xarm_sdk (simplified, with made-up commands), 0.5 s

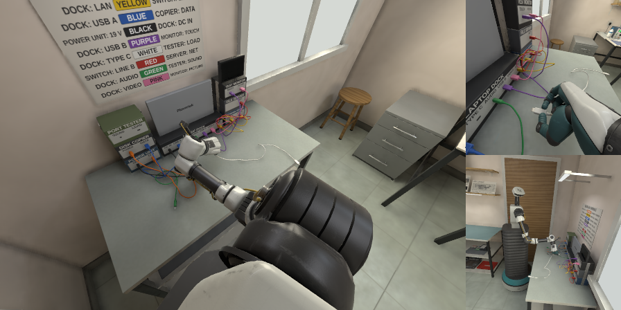R 466 -496 865, 45 -18 -87, -38 -92 -1, 2, tips 17 34 107, 19 57 109, 7 45 63, -10 43 56, -22 42 51. Base. Head -56 48. Camera 41 -70 1496, 36 -55 -75, -83 -56 1
arm.set_servo_cartesian([465.9, -496.4, 865.4, -179.5, -29.0, -22.9])
arm.set_gripper_position(18)
arm.move_thumb(17.1, 34.3, 106.6)
arm.move_index(18.9, 57.2, 108.7)
arm.move_middle(6.5, 45.5, 62.8)
arm.move_ring(-10.2, 43.1, 56.0)
arm.move_little(-22.0, 41.9, 50.7)
base.move(0.0, 0.0, 0.0)
head.move(-56.0, 48.2)

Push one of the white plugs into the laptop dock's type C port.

arm.set_servo_cartesian([467.9, -496.3, 864.6, -180.0, -29.7, -22.9])
arm.set_gripper_position(5)
arm.move_thumb(19.1, 43.2, 101.6)
arm.move_index(20.9, 47.2, 102.7)
arm.move_middle(6.5, 45.5, 61.8)
arm.move_ring(-10.3, 44.1, 55.0)
arm.move_little(-21.3, 42.5, 51.0)
base.move(-0.1, -0.1, 0.0)
